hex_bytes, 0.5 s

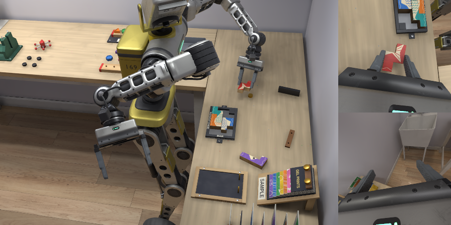R -167 815 639, 28 46 -84, -95 2 -30, 110. L 273 1167 1370, -25 85 -47, -88 0 47, 48. Base. Camera 1250, -5 69 72, 100 7 0

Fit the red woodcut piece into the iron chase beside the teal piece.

80080080080080080000099886D9015897FFBF3A6C800800800
